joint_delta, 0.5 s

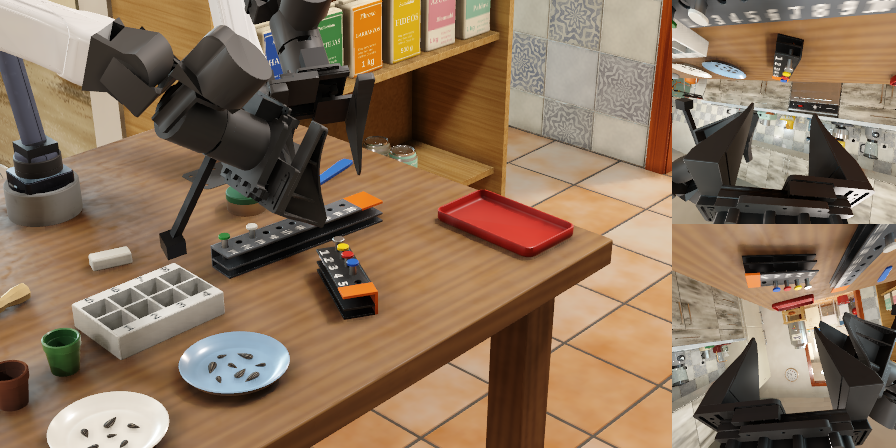R joints 37 32 76 27 52 -30, 445 93 953, 9 83 -55, -99 11 0, 75. L joints 16 -27 141 12 84 -5, 364 200 938, 75 -32 -58, 40 92 2, 75. Camera 1319 -570 1476, -69 57 -45, 64 77 -2

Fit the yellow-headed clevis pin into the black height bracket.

L500498500527498498500
